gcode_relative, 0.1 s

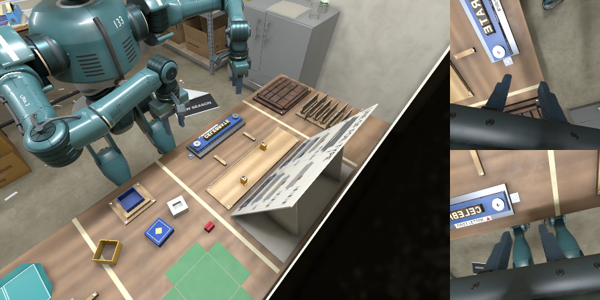R 347 36 980, 0 0 -100, -2 -100 0, 43. L 347 340 980, 0 0 -100, -84 55 -1, 43. Base. Camera 855 -267 1534, -44 47 -76, 73 69 0

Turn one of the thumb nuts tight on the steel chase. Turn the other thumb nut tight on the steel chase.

T1 G91 G1 X-0.7 Y0.2 Z0.1 A0.0 B0.0 C0.0 S46.2
T2 G91 G1 X0.0 Y0.0 Z0.0 A0.0 B0.0 C0.0 S45.9
